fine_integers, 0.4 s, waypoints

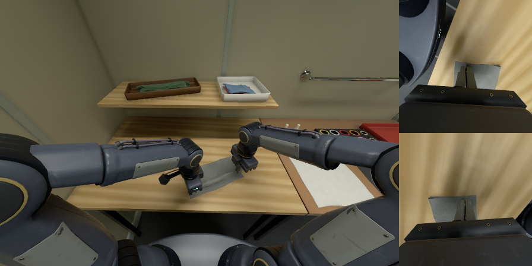R 388 -177 24, 0 0 -100, -93 -38 0, 2. L 303 31 25, 0 0 -100, 93 38 0, 2. Base. Head 0 42. Camera 55 -1 549, 74 0 -67, 0 -100 0
38759,-17747,2353,-26027,17537,-55,224,30299,3146,2490,17483,26067,-47,223,0,0,0,-12,7347

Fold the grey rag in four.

39320,-17534,1283,-26037,17544,-58,459,30836,3366,1492,17466,26068,-36,451,-12,39,2,-12,7361
